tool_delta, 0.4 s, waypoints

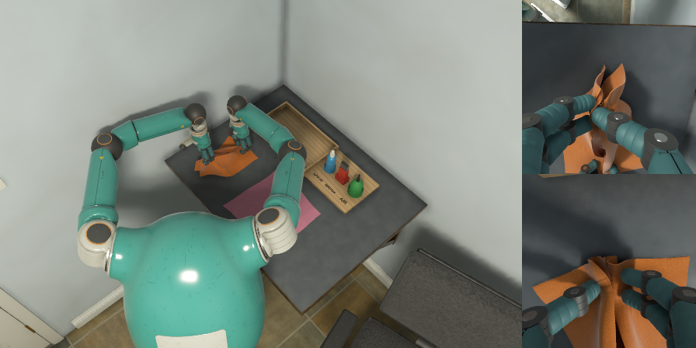R -106 1532 1149, 0 100 -1, 61 0 -79, 20, tips 0 -17 145, 12 19 147, -12 20 147. L -235 1454 1046, 0 100 0, -62 0 79, 0, tips 0 -7 141, 12 -21 145, -12 -21 146. Base. Camera 1550, -1 83 55, 100 2 0

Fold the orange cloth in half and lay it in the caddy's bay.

R500499501500500500488t500507500i500492500m500498499 L500500500500500500501t500489493i500511496m500515494 B500500500
